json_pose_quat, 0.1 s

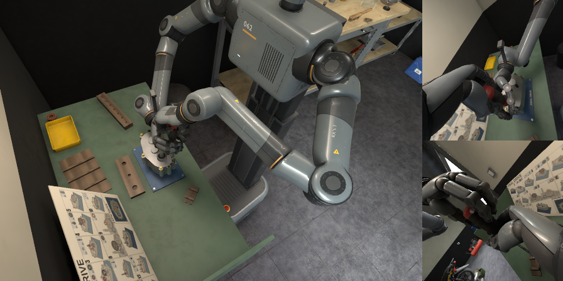R 418 -5 1089, -49 87 1, 87 49 -1, 4, tips 17 37 123, 24 57 124, 6 57 125, -14 57 121. L 433 -30 1139, -1 1 -100, -47 88 1, 35, tips 17 -21 124, 26 -72 124, 6 -73 125, -13 -40 66. Base. Camera 698 392 1807, -42 -39 -82, -77 63 10
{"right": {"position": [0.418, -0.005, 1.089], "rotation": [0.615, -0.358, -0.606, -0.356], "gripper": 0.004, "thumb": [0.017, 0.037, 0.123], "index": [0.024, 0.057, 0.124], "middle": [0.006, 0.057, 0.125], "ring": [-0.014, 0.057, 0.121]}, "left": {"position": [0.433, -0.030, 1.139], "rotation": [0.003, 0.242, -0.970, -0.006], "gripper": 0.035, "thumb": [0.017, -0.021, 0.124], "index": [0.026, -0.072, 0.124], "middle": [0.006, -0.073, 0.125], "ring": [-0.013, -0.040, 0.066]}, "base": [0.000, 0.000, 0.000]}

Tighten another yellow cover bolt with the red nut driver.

{"right": {"position": [0.419, -0.006, 1.089], "rotation": [0.616, -0.358, -0.605, -0.356], "thumb": [0.017, 0.037, 0.124], "ring": [-0.014, 0.058, 0.121]}, "left": {"position": [0.434, -0.032, 1.138], "rotation": [0.000, 0.462, -0.887, -0.003], "gripper": 0.024, "thumb": [0.017, -0.027, 0.124], "index": [0.025, -0.068, 0.124], "middle": [0.006, -0.067, 0.125]}}
